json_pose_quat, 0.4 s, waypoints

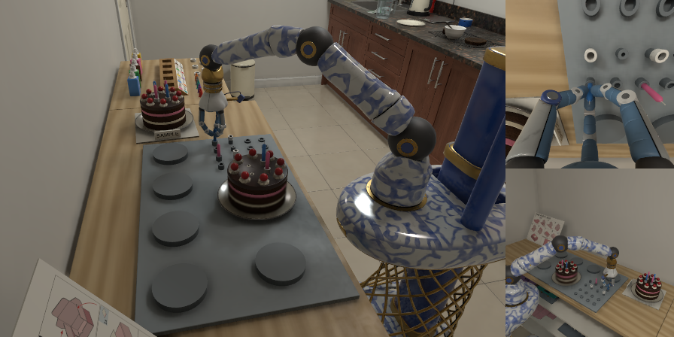R 512 -394 60, 1 0 -100, 49 87 1, 4, tips 0 -10 145, 9 5 145, -8 4 145. Base. Camera 631 716 645, -19 -82 -55, -98 21 2
{"arm": {"position": [0.512, -0.394, 0.060], "rotation": [0.002, 0.252, 0.968, 0.003], "gripper": 0.004, "thumb": [0.000, -0.010, 0.145], "index": [0.009, 0.005, 0.145], "middle": [-0.008, 0.004, 0.145]}, "base": [0.000, 0.000, 0.000]}

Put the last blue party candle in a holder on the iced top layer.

{"arm": {"position": [0.506, -0.393, 0.083], "gripper": 0.009, "thumb": [0.000, 0.007, 0.135], "index": [-0.013, -0.007, 0.129], "middle": [0.014, -0.008, 0.129]}}
